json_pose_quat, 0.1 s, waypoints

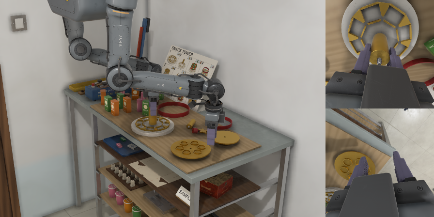R 332 -398 158, 0 0 -100, -74 -67 0, 57. L 370 83 98, 0 0 -100, 45 89 0, 39. Base. Camera -731 -1584 935, 53 76 -38, 82 -57 1
{"right": {"position": [0.332, -0.398, 0.158], "rotation": [0.000, -0.915, 0.403, -0.001], "gripper": 0.057}, "left": {"position": [0.370, 0.083, 0.098], "rotation": [0.003, 0.232, 0.973, -0.002], "gripper": 0.039}, "base": [0.000, 0.000, 0.000]}

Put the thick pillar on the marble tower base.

{"right": {"position": [0.332, -0.397, 0.158], "rotation": [-0.001, -0.916, 0.402, -0.003]}, "left": {"position": [0.369, 0.084, 0.097], "rotation": [0.002, 0.449, 0.894, -0.002], "gripper": 0.033}}
